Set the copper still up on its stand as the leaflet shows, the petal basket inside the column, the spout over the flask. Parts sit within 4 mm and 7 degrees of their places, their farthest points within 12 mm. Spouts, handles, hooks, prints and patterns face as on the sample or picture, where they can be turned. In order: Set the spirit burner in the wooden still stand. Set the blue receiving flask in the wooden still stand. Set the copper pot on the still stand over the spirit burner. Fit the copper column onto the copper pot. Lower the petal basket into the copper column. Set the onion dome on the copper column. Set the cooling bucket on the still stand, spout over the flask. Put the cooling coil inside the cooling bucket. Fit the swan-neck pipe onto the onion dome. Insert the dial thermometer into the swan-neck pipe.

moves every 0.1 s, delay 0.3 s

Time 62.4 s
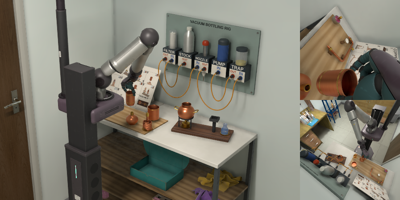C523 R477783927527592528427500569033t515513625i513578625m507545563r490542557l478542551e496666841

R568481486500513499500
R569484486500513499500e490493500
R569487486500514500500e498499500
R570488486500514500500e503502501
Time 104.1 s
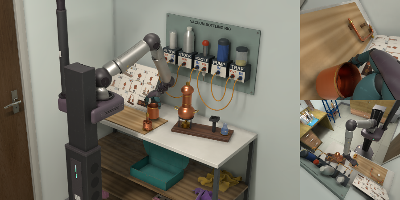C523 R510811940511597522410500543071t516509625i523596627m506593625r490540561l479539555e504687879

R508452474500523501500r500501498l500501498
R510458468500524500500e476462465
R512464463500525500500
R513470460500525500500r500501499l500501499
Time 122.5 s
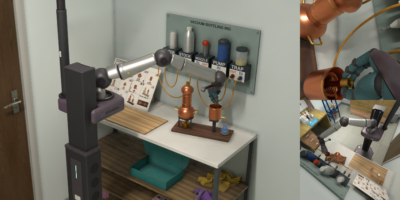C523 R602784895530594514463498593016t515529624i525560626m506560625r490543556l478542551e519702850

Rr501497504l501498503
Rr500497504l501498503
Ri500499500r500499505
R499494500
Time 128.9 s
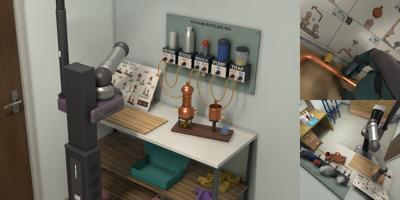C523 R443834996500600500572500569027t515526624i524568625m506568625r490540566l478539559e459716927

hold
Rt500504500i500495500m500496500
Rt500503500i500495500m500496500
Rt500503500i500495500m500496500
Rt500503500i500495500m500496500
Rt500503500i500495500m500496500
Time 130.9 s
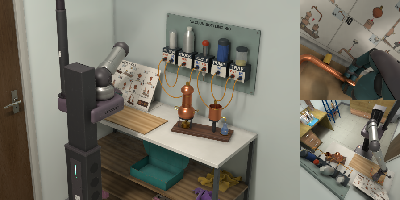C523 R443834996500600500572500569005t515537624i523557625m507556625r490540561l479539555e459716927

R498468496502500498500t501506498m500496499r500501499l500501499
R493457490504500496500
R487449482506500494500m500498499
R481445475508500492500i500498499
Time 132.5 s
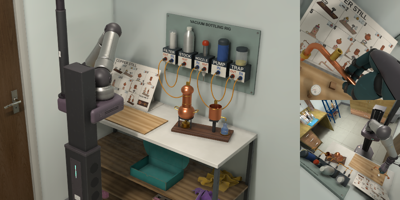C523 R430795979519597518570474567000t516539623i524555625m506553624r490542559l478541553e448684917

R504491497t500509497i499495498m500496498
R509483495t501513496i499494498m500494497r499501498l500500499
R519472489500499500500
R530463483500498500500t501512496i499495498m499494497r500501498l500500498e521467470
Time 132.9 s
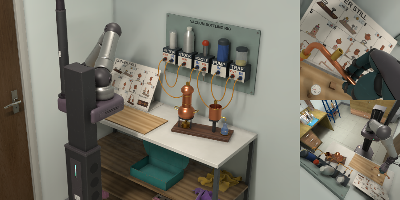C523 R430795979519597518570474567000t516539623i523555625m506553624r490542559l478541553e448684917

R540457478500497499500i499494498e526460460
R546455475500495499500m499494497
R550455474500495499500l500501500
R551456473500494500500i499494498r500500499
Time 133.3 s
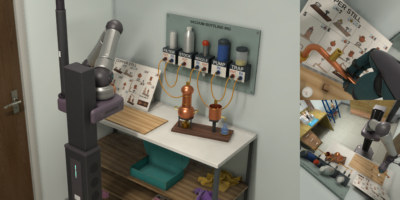C523 R435788977518597518569474567000t515542623i523553624m506552624r490543557l478541552e452677911

R552456472500494500500
R552457472500494499500
R553457471500494499500
R553458471500494499500
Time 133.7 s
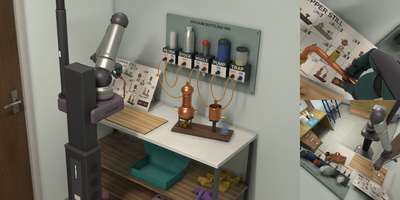C523 R451774969518596519565474571000t515542623i523553624m506551624r490543556l478542551e460663893

R554458471500494499500
R554458471500494499500
R554459472500494500500
R554460471500495500500
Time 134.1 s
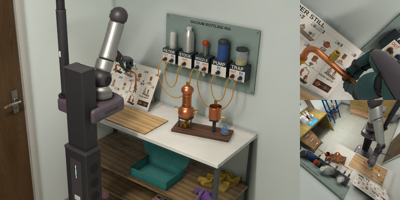C523 R470758959517596521559473576000t515542623i523553624m506551624r490543556l478542551e457648865

R555461471501494500500
R555461471501494499500
R556463470501494499500
R557465470500494499500
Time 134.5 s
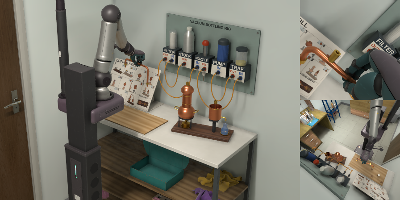C523 R488745950516596522554473580000t515542623i523553624m506551624r490543556l478542551e447644851

R558467469500494500500
R559470468500494500500
R560472468500494500500
R561475468500494499500
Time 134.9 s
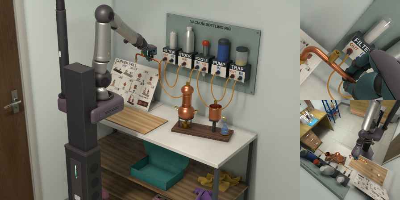C523 R507733941515596524547472583000t515542623i523553624m506551624r490543556l478542551e443643846

R562479467501494499500e524504509
R563483466501494499500e531506510
R563489467501494499500e538508509
R564494467500495499500
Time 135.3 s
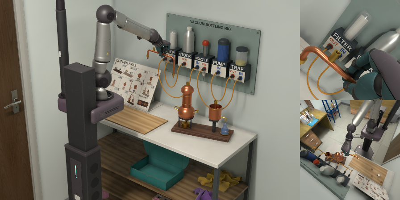C523 R524725933514596525542472586000t515542623i523553624m506551624r490543556l478542551e446643847

R564503466500495500500
R563510467500494500500
R561518467501494499500
R559523469501494499500
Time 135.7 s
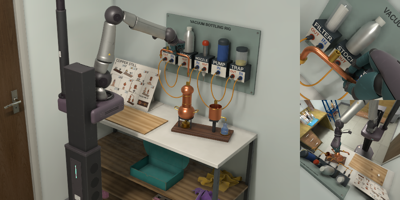C523 R548721921513596526535471589000t515542623i523553624m506551624r490543556l478542551e462647850

R556530470501495499500e558531495
R552536473501495499500t502511496i499493497m500494497
R542543478
R531546483500498500500
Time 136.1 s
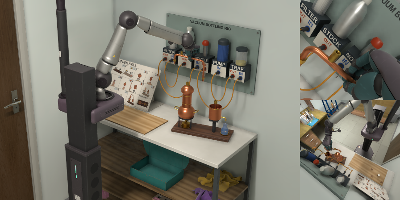C523 R568727910511595528529470591000t515542623i523553624m506551624r490543556l478542551e481655851

R517540490500499500500
R507530495
R501517498
hold
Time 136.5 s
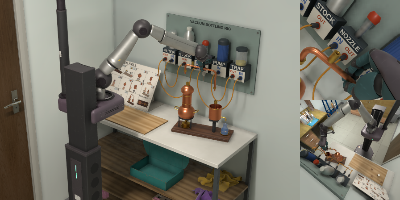C523 R582742903510595528525470592000t515541623i524552624m507551624r490543556l478542551e495666849

hold
hold
hold
hold
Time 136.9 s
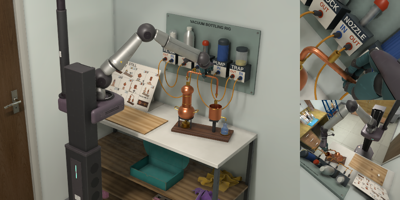C523 R584748903510595529525470592000t515541623i524552624m507551624r490543556l478542551e497667849

Rm499493496
hold
R497498500
hold
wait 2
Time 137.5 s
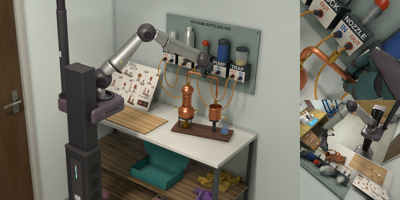C523 R584748903510595528525470592000t515541623i524552624m507551624r490543556l478542551e497667849

hold
R499500499501502500500
R499503498501505500500
R500508498501507500500
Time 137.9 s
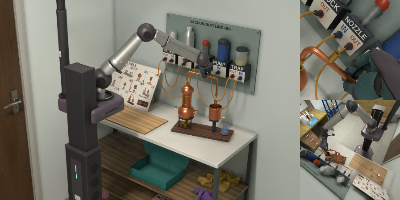C523 R583748903510595528525470592000t515541623i524552624m507551624r490543556l478542551e497667849

R500512498501508500500
R499513499e503502495
R499511499501503500500e504503495
R499507499
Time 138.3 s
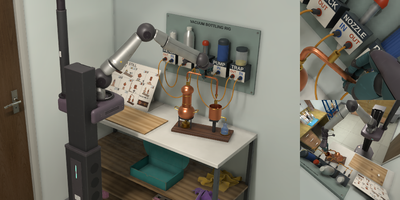C523 R584750903511595529530469590000t515541623i524552624m507551624r490543556l478542551e497667849

hold
R498500500
hold
hold
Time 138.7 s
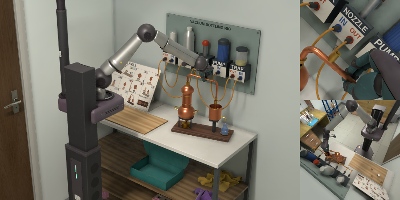C523 R584753902513595529533468589000t515541623i524552624m507551624r490543556l478542551e497668847

hold
R498499500t502508497i498496498m499495497
Rt501503499i499499499m500498499
Rt500499500i500501500m500501500
R498499500t500497500i501503500m500503500
Rt500495500i501505500m500505500
Rt500484500i501516501m500519500r500500503l501498503
Rt500484501m500518501r500499504l500499503
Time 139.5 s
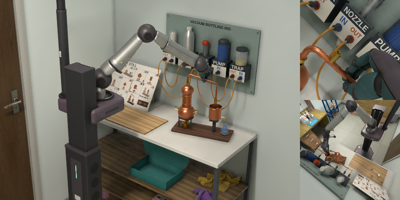C523 R584754902512595529533468589000t515539623i524553624m507552624r490543556l478542551e498668847

Rt500490501i500510501m500511501r500498507l500499504
Rr500499504
Ri499501501r500501503
Rr500500502l500500502
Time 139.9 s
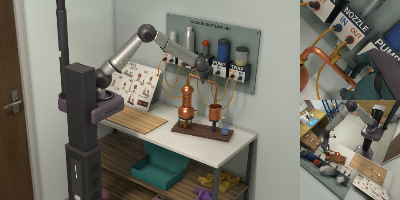C523 R584754903513595529533468589031t515523624i525569625m507571625r490541561l478541554e498668847

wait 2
Rr500499502l501499503
R498498499
R498493498l501499501
R497487497
R497479495499500501500
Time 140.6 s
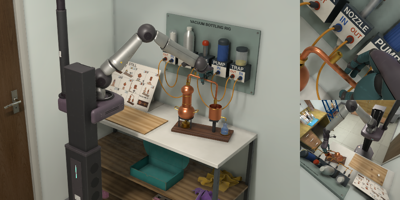C523 R584754903513595529533468589032t515523625i524570626m507571625r490541565l478540558e498668847

R496473495497500501500
R494471499494501503500
R492474505492501503500
R491481509493501503500
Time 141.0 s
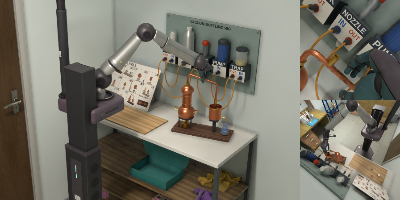C523 R583751902512595529533468589032t515523625i524570626m507571625r490540566l479539559e496666847

R491488510494500503500
R494493507
hold
hold
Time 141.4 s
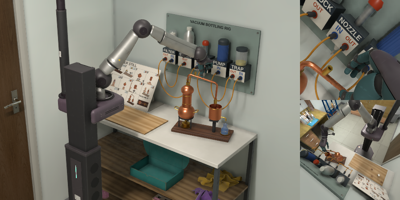C523 R582742902509597522535476590032t515523625i524570626m507571625r490540566l479539559e491662851

hold
hold
Rt500506500i500494500m500496501
hold
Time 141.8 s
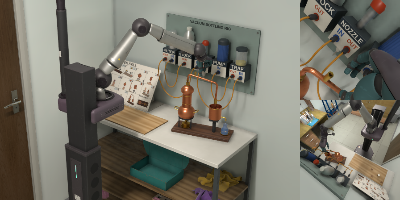C523 R580741904508598519535479591032t515523625i524570626m507571625r490540566l479539559e490662853

Rt500505500i500493500m500495500
Rt500505500i500493500m500494500
Rt500504500i500493500m500494500
Rt500505500i500493500m500494500
Rt500505500i500493500m500494500
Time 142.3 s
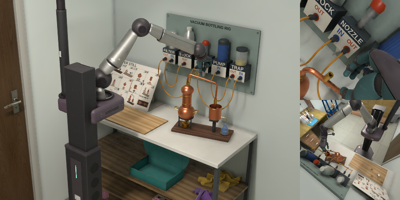C523 R580741904508598519535479591018t515530625i524561626m507564626r490540566l479539559e490662853

Rt500505500i500493500m500494500
Rt500505500m500494500
Rt500505500m500494500
Rt499505500
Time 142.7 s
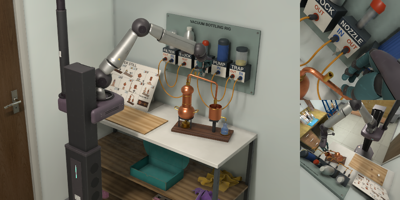C523 R580741904508598519535479591006t515535625i524554626m507558626r490540566l479539559e490662853

Rt500506498i500498499m499496498
Rt501514495i499495498m499493497r500500498l500500499
Rt501509497i499497499m499496498r500500497l501500497
Rt501503499i500501500m500499500r500500497
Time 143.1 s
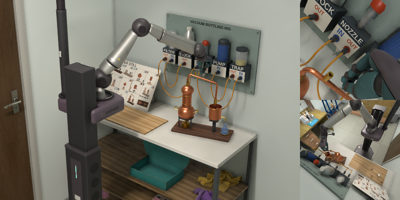C523 R580741904508598519535479591000t515540625i524549625m506551626r490540566l479539559e490662853

Rr500500497l500500497
R496501500m500499499r499501498l500501499
R491504501500501500500m500499499
R488508502r500501500l500500501
R488512502t501505499
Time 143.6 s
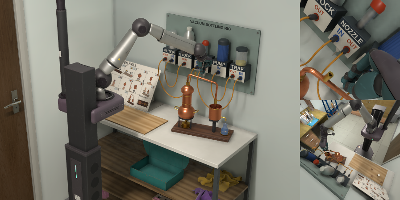C523 R580741904508598519535479591000t514540625i523548625m506550625r491540562l479539556e490662853

R492514501
R495514500t501504498
R498513499t500503498i501502500r500500501
R498512499
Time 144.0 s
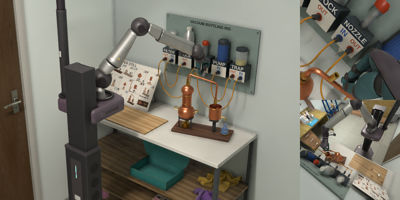C523 R578743905508598519536479591000t514540625i523548625m506550625r490541562l479540556e489661853

R498513499t503520492i498494497m499492495e506504496
R499513499t505535483i495486493m498485491r500500498l500501498
R499513498t505535482i494483491r500500497
Rt504529486i495486493m499487493l500501498
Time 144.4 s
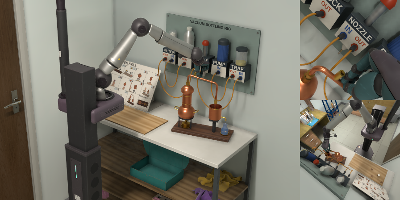C523 R577747905508598519536479591000t514540624i523547625m506550625r490541562l479540556e490661853

R499509500500500501500t503522490i495486494m499492496r499501498l500500498
R499500500t502517493i496488495m499495497
R500492500t501511496i498491496m500497498r500501500l501500500
R500485500t501507498i500494498m500499500r500500502l501500502
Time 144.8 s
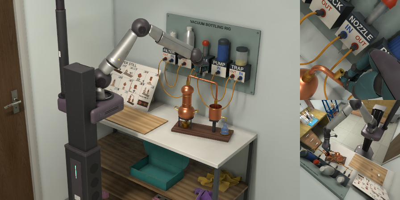C523 R577748905508598520536478591000t515543623i524549625m506547624r490541560l478541554e490662852

R499482500t501505498m500499500
Rt501504499i499501500m499500500r500499503l500499502
Rt500505498i499500499m500499499l500499502
Rt501508498i499498499m500498499
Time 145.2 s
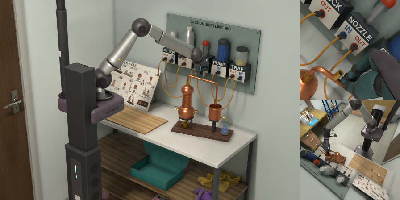C523 R577747905507598520537479591000t515542624i524547625m506548624r490542560l479541554e489661853

Rt501511496i499496498m500497498
Rr500500499l501500500
Rt501509497i499498499m500497499
Rt501507498m500498499r500500497l501501498
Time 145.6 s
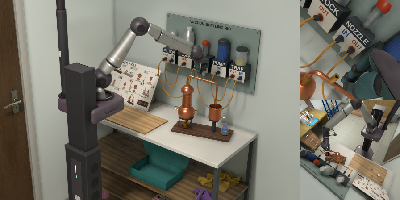C523 R577743905507598520537479591000t515542624i523548625m506548624r490541563l478539557e488660853

Rt500501499i500501500m500501500
Ri501502500m500501500r500500499l500500499
Rr500500501
R498496500t500502499i501503500m500502500l500500501
R498488500t500492501i503514503m500511502r500500502l500500502
R492480503t500480501i503526503m500521502r500499504l500500503
R481476509499498499500t500476500i502527500m500522500r500499505l500500502
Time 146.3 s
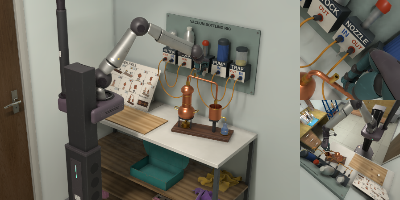C523 R577743905507598520537479591000t515541624i523548625m506549624r490541561l479540555e488660853

R466478517499497499500i500518498m500518500r500500502l500500502
R452487525498494498500i498509498m500510500r500500501
R443496530497492498500m500504500e466482501
R438505532497490497500t501499500i498501499l501499501e468485500
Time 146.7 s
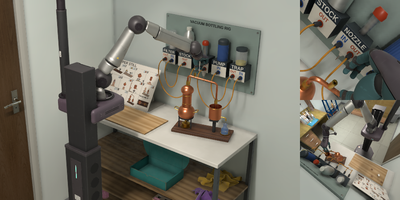C523 R574738907508598519536479591037t514520624i526573627m506572625r490540565l478540558e485658853

R437510532497490497500e471487500
R437513532497490497500e474489501
R437515532497489497500
R438518532497489497500
